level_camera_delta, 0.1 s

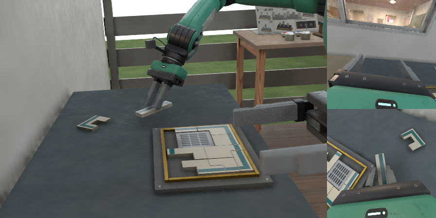R -45 343 930, -44 80 -41, -68 0 73, 28. L 89 159 320, -100 7 -1, -1 7 100, 110. Base. Camera 414, -2 36 93, 100 5 0

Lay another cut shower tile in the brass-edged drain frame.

R508500475500481500489 L500499500 B500500500
